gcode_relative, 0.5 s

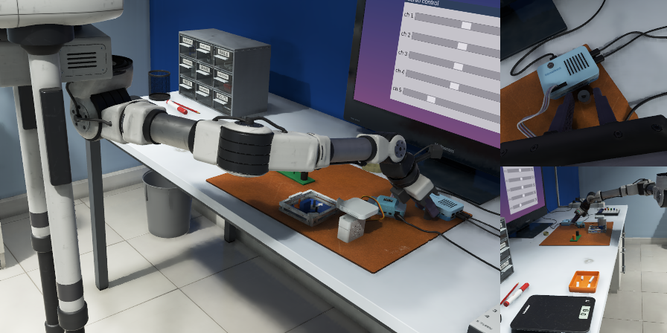R 911 -304 784, 66 -5 -75, -7 -100 0, 32. Base. Camera -45 -1137 1384, 45 80 -40, 88 -47 5

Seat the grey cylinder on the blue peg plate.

G91 G1 X0.1 Y0.1 Z-0.4 A0.0 B0.0 C0.0 S0.0
